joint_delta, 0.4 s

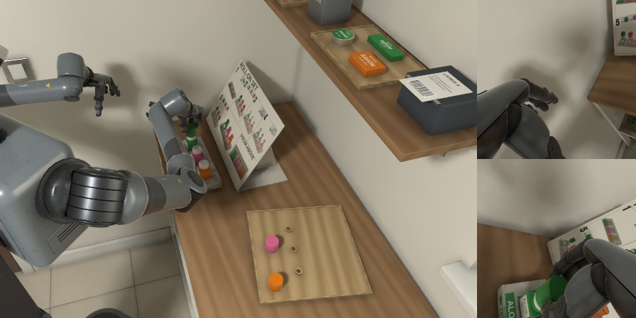R joints 46 15 -49 73 17 -66 48, 683 0 121, 1 0 -100, 99 13 1, 31, tips 17 22 123, 26 69 125, 6 70 125, -14 43 56. L joints 27 65 -36 129 33 -85 72, 544 236 237, 0 0 -100, -97 -26 0, 96, tips 17 13 122, 29 -106 123, 6 -107 125, -18 -107 121. Torso joints 761. Camera -224 -674 1059, 64 33 -70, 48 -88 2

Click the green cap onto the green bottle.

R491490490470488532505485t503529491i499485496m500485494r500500500
